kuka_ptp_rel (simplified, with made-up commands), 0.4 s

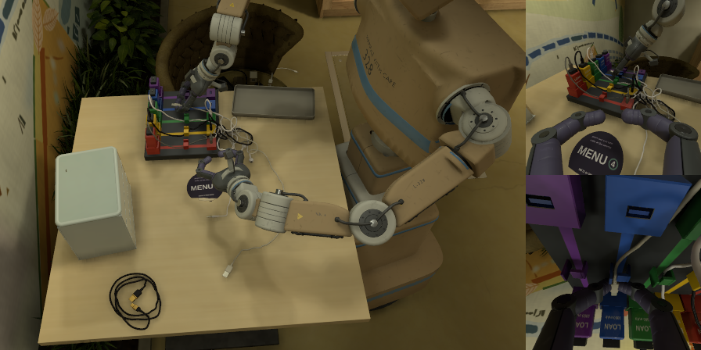R joints 103 30 -123 93 -52 -30 73, 566 -300 40, 59 -15 -79, 22 98 -2, 4, tips 0 -9 145, 0 11 146. L joints 66 16 -62 58 -45 24 131, 534 -29 114, 15 -94 -31, -99 -15 1, 18, tips 0 18 130, 0 -17 130. Torso joints 398. Base. Camera 685 730 1124, -20 -53 -82, -94 34 1

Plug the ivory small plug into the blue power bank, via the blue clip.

R: PTP_REL {A1 -0.48, A2 -1.65, A3 0.66, A4 -1.52, A5 -0.64, A6 0.39, A7 0.47}
R: GRIP(0.0)
L: GRIP(18.0)
